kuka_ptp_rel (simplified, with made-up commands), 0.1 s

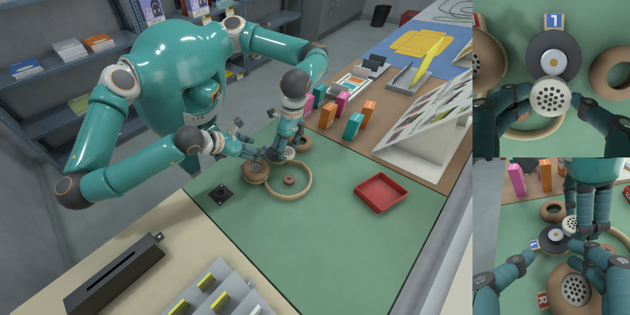R joints 64 64 -37 127 87 -50 78, 437 -26 102, 16 80 -58, 98 -20 -1, 40, tips 0 -29 146, 12 28 146, -12 28 147. L joints 97 41 -56 96 -98 102 161, 503 52 66, 1 -1 -100, 3 100 -1, 43, tips 0 31 145, 12 -30 146, -12 -29 146. Torso joints 404. Base. Camera 775 -363 578, -54 41 -74, 68 73 -10

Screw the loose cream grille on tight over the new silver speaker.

R: PTP_REL {A1 -0.41, A2 -0.29, A3 -0.35, A4 -0.10, A5 -0.60, A6 0.27, A7 -0.18}
R: GRIP(40.0)
L: PTP_REL {A1 -0.31, A2 0.31, A3 0.09, A4 1.28, A5 0.11, A6 0.09, A7 0.88}
L: GRIP(27.9)
